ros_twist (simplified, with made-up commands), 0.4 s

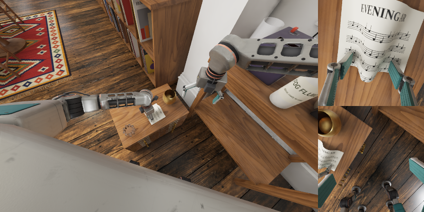R 622 -105 647, 0 0 -100, 0 -100 0, 144. L 573 180 348, 0 0 -100, -67 -74 0, 78. Camera 285 17 1122, 45 12 -89, 27 -96 0

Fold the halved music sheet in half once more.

right_twist: {linear: {x: 0.000, y: 0.000, z: 0.000}, angular: {x: 0.00, y: 0.00, z: 0.00}}
right_gripper: {position: 0.144}
left_twist: {linear: {x: 0.000, y: 0.000, z: 0.008}, angular: {x: 0.00, y: 0.00, z: 0.00}}
left_gripper: {position: 0.064}
